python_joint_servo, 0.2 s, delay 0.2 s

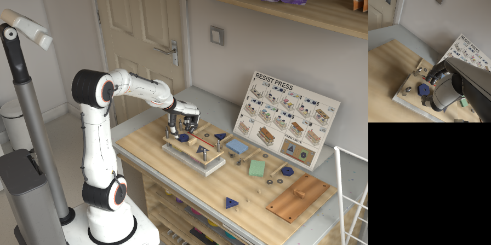R joints -30 0 126 -44 27 47, 532 240 116, 0 0 -100, 99 13 0, 48, tips 21 32 176, 34 101 178, 9 101 178, -14 60 82, -31 58 73. Torso joints 495. Base. Camera -289 -1033 1185, 45 69 -56, 82 -58 -5
arm.servo_j([-0.532, 0.007, 2.197, -0.769, 0.465, 0.823])
arm.gripper.move(0.048)
arm.move_thumb(0.021, 0.032, 0.176)
arm.move_index(0.034, 0.101, 0.178)
arm.move_middle(0.009, 0.101, 0.178)
arm.move_ring(-0.014, 0.060, 0.082)
arm.move_little(-0.031, 0.058, 0.073)
torso.move(0.495)
base.move(0.000, 0.000, 0.000)

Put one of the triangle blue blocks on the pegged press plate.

arm.servo_j([-0.565, -0.053, 2.167, -0.970, 0.826, 1.123])
arm.gripper.move(0.049)
arm.move_ring(-0.014, 0.057, 0.093)
arm.move_little(-0.030, 0.056, 0.080)
